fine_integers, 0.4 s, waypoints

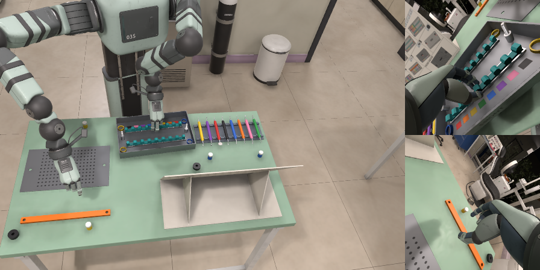R 520 -380 110, 0 0 -100, 100 -1 0, 28, tips 13 13 105, 13 71 105, 5 37 62, -8 34 55. L 318 -30 24, -2 -1 -100, -97 25 1, 13, tips 12 -27 105, 20 -52 105, 5 -53 105, -8 -36 47. Base. Camera 1139 -370 1048, -52 38 -77, 47 87 11
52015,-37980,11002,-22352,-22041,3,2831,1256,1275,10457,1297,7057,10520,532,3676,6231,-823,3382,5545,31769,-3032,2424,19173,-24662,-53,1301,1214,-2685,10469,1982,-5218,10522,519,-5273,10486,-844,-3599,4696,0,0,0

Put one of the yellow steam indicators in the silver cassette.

60472,-38631,8232,-25337,-18628,-49,1690,1260,1992,10459,1296,5893,10530,530,3671,6289,-821,3381,5554,31980,-2079,6055,19174,-24667,-47,2324,1221,-2144,10467,1985,-5742,10526,520,-5751,10496,-839,-3409,5421,1,11,4
